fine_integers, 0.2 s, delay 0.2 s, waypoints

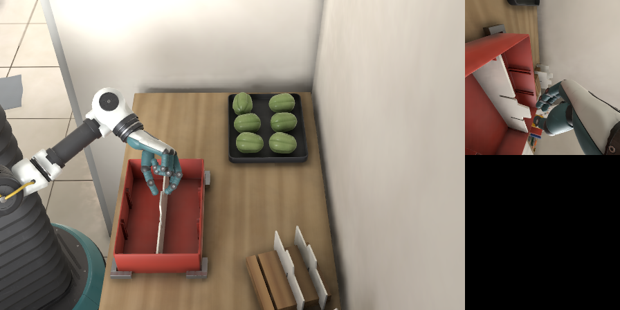R 338 -493 123, -43 -67 -61, 82 -57 4, 15, tips 15 32 125, 23 62 126, 6 61 125, -10 40 63, -22 40 57. Base. Camera -25 -1234 1140, 40 53 -74, 79 -61 0
33796,-49261,12292,22093,11286,-10495,1475,1506,3188,12466,2330,6185,12561,639,6141,12529,-1000,4031,6341,-2150,3951,5696,0,0,0

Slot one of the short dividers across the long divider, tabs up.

34705,-56273,14292,22149,11472,-10505,1688,1499,3088,12479,2333,6269,12577,639,6242,12529,-1000,4031,6541,-2150,3951,5896,29,26,6
